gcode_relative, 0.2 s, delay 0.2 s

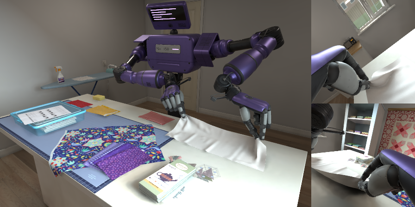R 615 459 87, 20 56 -80, 88 25 39, 0, tips 27 82 214, 28 106 217, 12 79 110, -17 75 98, -39 73 89. L 607 910 75, 1 31 -95, -4 -95 -31, 0, tips 25 -68 218, 30 -91 220, 11 -79 110, -18 -75 98, -39 -73 89. Camera 1711 1101 591, -74 -59 -32, -62 79 -2

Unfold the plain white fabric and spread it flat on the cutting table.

T1 G91 G1 X-12.0 Y0.7 Z-15.5 A0.0 B0.0 C0.0 S0.1
T2 G91 G1 X-8.3 Y0.4 Z-11.1
